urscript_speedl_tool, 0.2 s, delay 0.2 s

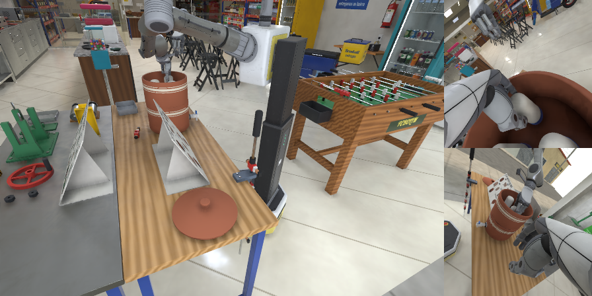R -277 292 1640, 0 100 0, -30 0 -95, 36, tips 14 25 134, 25 77 136, 6 77 136, -11 43 71. L -304 391 1340, 0 100 0, 9 0 -100, 29, tips 14 -20 134, 16 -84 136, 7 -47 80, -11 -43 71. Base. Camera 1481, 2 54 84, 100 -4 0

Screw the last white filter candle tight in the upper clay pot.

speedl(in_tool([0.000, 0.000, 0.000, 0.00, 0.00, 0.00]), a=5) # right
rq_move(166) # right
set_thumb([0.000, 0.000, 0.000]) # right
set_index([0.000, 0.000, 0.000]) # right
set_middle([0.000, 0.000, 0.000]) # right
set_ring([0.000, 0.000, 0.000]) # right
speedl(in_tool([0.000, 0.000, 0.000, 0.00, 0.00, 0.00]), a=5) # left
rq_move(224) # left
set_thumb([0.001, -0.011, -0.001]) # left
set_index([0.000, 0.000, 0.000]) # left
set_middle([0.000, 0.000, -0.011]) # left
set_ring([0.000, 0.000, -0.013]) # left
set_base([0.000, 0.000, 0.00])
